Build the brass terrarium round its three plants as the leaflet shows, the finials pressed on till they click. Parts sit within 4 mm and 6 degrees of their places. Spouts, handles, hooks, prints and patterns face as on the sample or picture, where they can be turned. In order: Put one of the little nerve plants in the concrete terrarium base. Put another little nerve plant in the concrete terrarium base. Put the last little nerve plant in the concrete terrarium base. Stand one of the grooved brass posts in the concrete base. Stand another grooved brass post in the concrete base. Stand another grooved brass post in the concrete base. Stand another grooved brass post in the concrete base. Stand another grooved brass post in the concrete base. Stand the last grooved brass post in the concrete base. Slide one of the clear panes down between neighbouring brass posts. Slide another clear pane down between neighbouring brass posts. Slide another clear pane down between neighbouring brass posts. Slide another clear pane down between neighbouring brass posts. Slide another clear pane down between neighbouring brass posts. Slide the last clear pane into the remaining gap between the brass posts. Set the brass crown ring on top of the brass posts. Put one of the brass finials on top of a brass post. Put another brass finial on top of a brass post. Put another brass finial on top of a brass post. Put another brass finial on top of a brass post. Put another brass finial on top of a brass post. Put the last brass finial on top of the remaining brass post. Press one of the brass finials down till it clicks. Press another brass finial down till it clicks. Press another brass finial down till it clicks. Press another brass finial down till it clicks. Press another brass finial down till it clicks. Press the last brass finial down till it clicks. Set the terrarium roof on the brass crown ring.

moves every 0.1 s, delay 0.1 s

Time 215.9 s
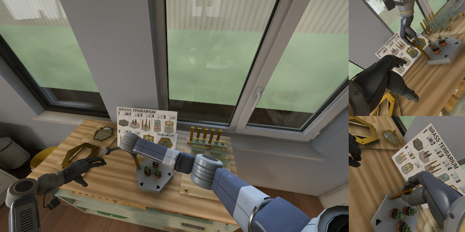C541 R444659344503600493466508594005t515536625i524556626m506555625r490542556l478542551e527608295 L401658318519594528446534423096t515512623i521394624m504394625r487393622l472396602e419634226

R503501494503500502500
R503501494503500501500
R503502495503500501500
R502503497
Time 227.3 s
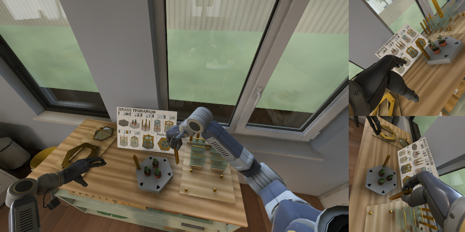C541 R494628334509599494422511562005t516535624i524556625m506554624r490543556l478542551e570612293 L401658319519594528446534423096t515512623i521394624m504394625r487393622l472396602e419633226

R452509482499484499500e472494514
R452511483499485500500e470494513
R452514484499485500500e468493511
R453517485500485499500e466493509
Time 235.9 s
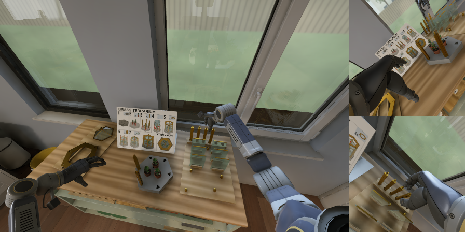C541 R555644386500600500504500600034t515522625i523571625m506571626r490540566l478539560e580612288 L401658318519594528446534423096t515512623i521394624m504394625r487393622l472396602e419634226

R527511517500511500500
R518511511501507500500
R511511506501504499500
R506508502
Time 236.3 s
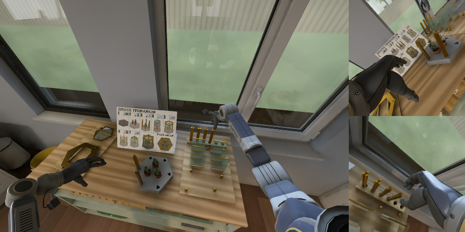C541 R563649392500600500516500599034t515522625i523571625m506571626r490540566l478539560e579610291 L401658318519594528446534423096t515512623i521394624m504394625r487393622l472396602e419634226

R502504500500501500500
hold
hold
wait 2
R500500498
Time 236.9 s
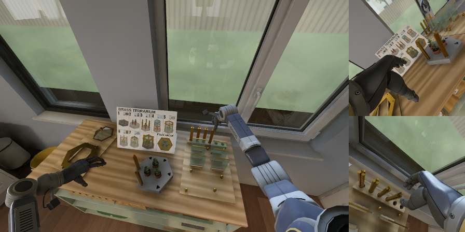C541 R564650393500600500517500599034t515522625i523571625m506571626r490540566l478539560e578610291 L401658318519594528446534423096t515512623i521394624m504394625r487393622l472396602e419634226

R499500498
hold
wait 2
R500506499t500506500i500496500m500494500
R500514499501500500500
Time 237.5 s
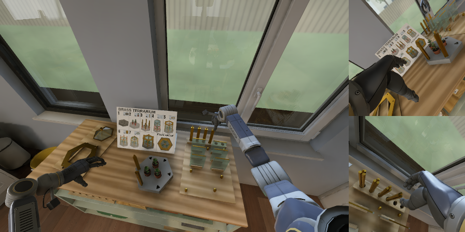C541 R564651392500600500517500599034t515522625i523571625m506571626r490540566l478539560e578610291 L401658318519594528446534423096t515512623i521394624m504394625r487393622l472396602e419634226

R500523499t500506500i500496500m500494500
R500527499t500505500i500496500m500494500
R500524499t500505500i500496500m500494500
R501517499t500505500i500496500m500494500
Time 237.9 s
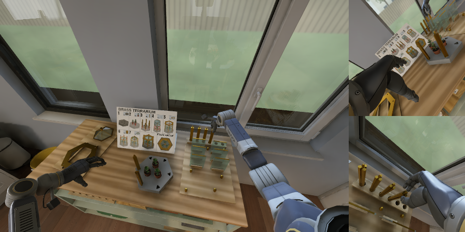C541 R564660393500600500517500599021t515529625i523566625m506564626r490540566l478539560e576612289 L401658318519594528446534423096t515512623i521394624m504394625r487393622l472396602e419634226

R501508499t500505499i500495500m500494499
Rt500505499i500495500m500494499
Rt500501500i500495500m500494500
Rt500504499i500499499m500498499
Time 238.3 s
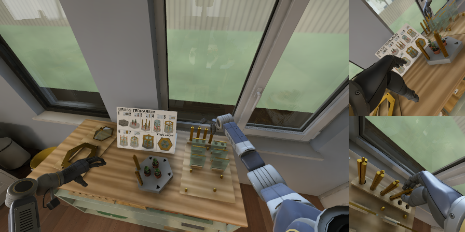C541 R564665393500600500517500599009t515534624i524561626m506556626r490540566l478539560e575613289 L401658318519594528446534423096t515512623i521394624m504394625r487393622l472396602e419634226

Rt501513496i499496498m499496497r500500497l501500498
Rt502521492i499493497m499493495
Rt502520492i498491497m499491495r500500497l501500497
Rt501518493i498490497m500491496r500500497
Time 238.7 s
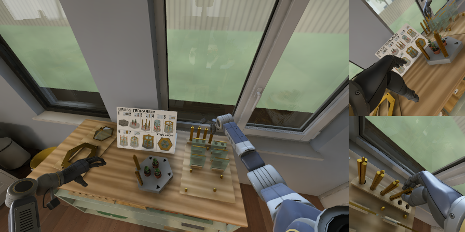C541 R564665392500600500517500599005t516537624i524560625m506555625r490540564l479539558e575613289 L401658318519594528446534423096t515512623i521394624m504394625r487393622l472396602e419634226

Rr500500497l501500497
Rr500500497
Rt500516494i498491497m499492496r500500497l500500498
R500497499t499513495i499493497m499494497l500500498
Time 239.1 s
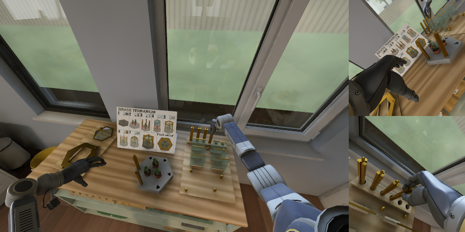C541 R564665392500600500517500599004t517538623i524559625m506554625r491540560l480539555e575613289 L401658318519594528446534423096t515512623i521394624m504394625r487393622l472396602e419634226

R500495499t499511496r500501497l500500498
R500491499t499510497i499494498m500495498l500501498
R500486499t499509497i499495499r499501498
R501477499t499509497i499496499m501496498r499501499l500501499e506493504
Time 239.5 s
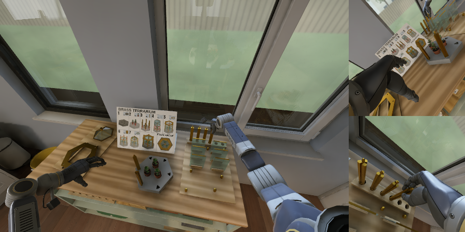C541 R564662392500600500517500599004t516537624i524559625m505554625r491541557l479540552e576613289 L401658318519594528446534423096t515512623i521394624m504394625r487393622l472396602e419634226

R500469498t499508497l500501499e508491505
R499462497500499500500r500502499
R496456495500498500500m500496498l500501499
R491451491500496500500
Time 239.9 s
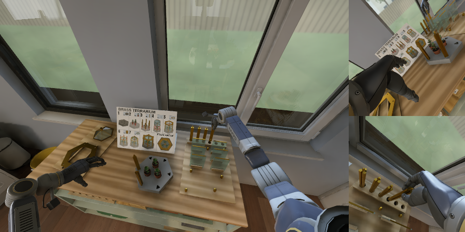C541 R563651392500600501516499599005t516537624i524559625m506555625r490542556l478541551e579610290 L401658318519594528446534423096t515512623i521394624m504394625r487393622l472396602e419634226

R485452486500492501500
R477456480500488501500
R470463475500485502500t499507498e506496499
R465474473501482502500e504500497
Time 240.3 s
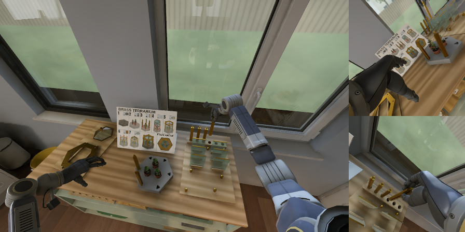C541 R557631387499600501505499600005t516537624i524559625m506555625r490543556l478542551e581608291 L401658318519594528446534423096t515512623i521394624m504394625r487393622l472396602e419634226

R462484473501481502500e500503497
R460493474500481502500
R460499477500480502500
R459503479500480502500
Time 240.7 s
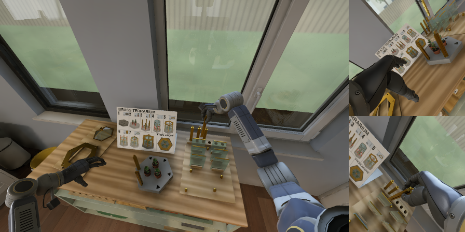C541 R538623375496600502474497597005t516536624i524559625m506555625r490543556l478542551e581610289 L401658318519594528446534423096t515512623i521394624m504394625r487393622l472396602e419634226

R459506480500481502500
R459508482500481502500
R458510484499481503500e491502504
R458512487499481503500
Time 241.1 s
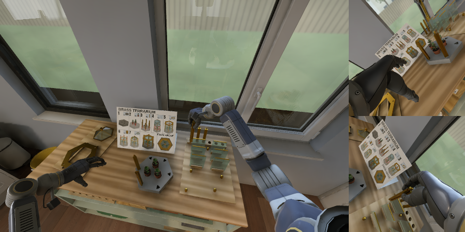C541 R520626367493600500447496585005t516536624i524559625m506555625r490543556l478542551e577612289 L401658318519594528446534423096t515512623i521394624m504394625r487393622l472396602e419634226

R458513489500481502500
R457513490500481502500
R456514492500481502500
R456514494499481502500
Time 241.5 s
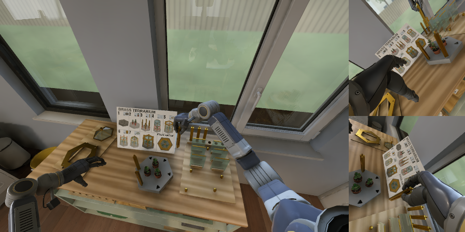C541 R501632362491600497425495566005t516537624i524559625m506555625r490543556l478542551e570612293 L401658318519594528446534423096t515512623i521394624m504394625r487393622l472396602e419634226

R455515496499481503500
R455517498499482503500
R455518499499482502500
R456520501500482502500
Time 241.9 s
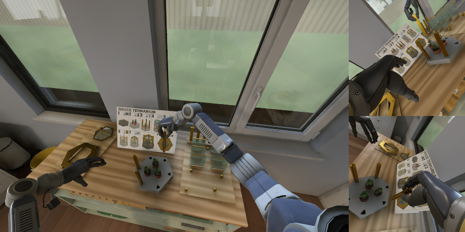C541 R481640361489599492410494542005t516536624i524559625m506555625r490543556l478542551e557608300 L401658318519594528446534423096t515512623i521394624m504394625r487393622l472396602e419634226

R459521502500484502500
R468522502500487501500
R477522502500490501500
R489519501500495501500
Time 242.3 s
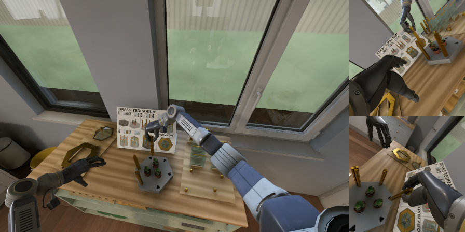C541 R466648362490599489403493522005t516536624i524559625m506555625r490543556l478542551e543602303 L401658318519594528446534423096t515512623i521394624m504394625r487393622l472396602e419634226

R498515500
R502509499
R502504499
hold
